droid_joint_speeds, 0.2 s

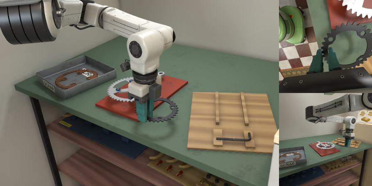R joints -55 80 110 133 -70 -88 -6, 581 -33 62, -3 8 -100, 97 25 -1, 18. Torso joints 524. Base. Camera 131 -680 575, 49 72 -48, 80 -60 -9

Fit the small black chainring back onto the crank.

[-0.53, 0.27, -0.23, 0.15, -0.31, 0.11, 0.46, 1.00, 0.000, 0.000, 0.000, 0.00]
